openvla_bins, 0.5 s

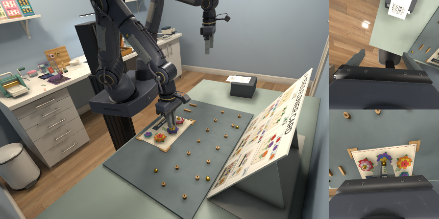R 30 59 778, 13 84 53, -62 48 -61, 12. L 247 -336 1024, 13 84 53, -36 54 -76, 110. Base. Camera 522, -13 -84 -53

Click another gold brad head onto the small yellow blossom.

129 135 133 128 128 128 19 128 128 128 128 128 128 255 128 128 128
